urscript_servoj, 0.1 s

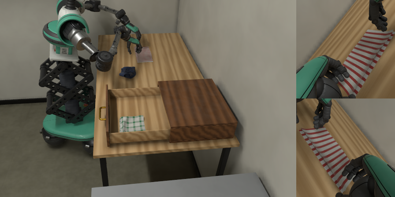R joints 62 57 -57 132 44 -78 52, 467 -119 74, 3 1 -100, 96 27 4, 37, tips 15 21 124, 21 74 126, 4 73 125, -12 74 122, -27 75 109. L joints 85 50 -79 118 57 -61 38, 511 68 74, 3 -1 -100, -84 55 -3, 38, tips 15 -20 124, 21 -73 125, 4 -73 126, -13 -74 121, -27 -76 109. Torso joints 191. Base. Camera 68 -1866 967, 23 77 -59, 96 -27 2
servoj([1.0761, 0.9888, -0.9909, 2.3070, 0.7615, -1.3568, 0.8996]) # right
rq_move(156) # right
set_thumb([0.015, 0.021, 0.124]) # right
set_index([0.021, 0.074, 0.126]) # right
set_middle([0.004, 0.073, 0.125]) # right
set_ring([-0.012, 0.074, 0.122]) # right
set_little([-0.027, 0.075, 0.109]) # right
servoj([1.4869, 0.8811, -1.3834, 2.0565, 1.0012, -1.0721, 0.6657]) # left
rq_move(155) # left
set_thumb([0.015, -0.020, 0.124]) # left
set_index([0.021, -0.073, 0.125]) # left
set_middle([0.004, -0.073, 0.126]) # left
set_ring([-0.013, -0.074, 0.121]) # left
set_little([-0.027, -0.076, 0.109]) # left
set_torso([0.191])
set_base([0.000, 0.000, 0.0000])

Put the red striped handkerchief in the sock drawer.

servoj([1.0853, 1.0003, -0.9853, 2.2539, 0.8667, -1.2433, 0.7031]) # right
rq_move(155) # right
set_little([-0.027, 0.076, 0.109]) # right
servoj([1.4954, 0.8390, -1.3783, 1.9413, 1.1525, -0.9958, 0.4044]) # left
set_middle([0.004, -0.073, 0.125]) # left
set_ring([-0.013, -0.073, 0.121]) # left
set_little([-0.027, -0.075, 0.109]) # left
set_base([0.000, 0.000, -0.0001])
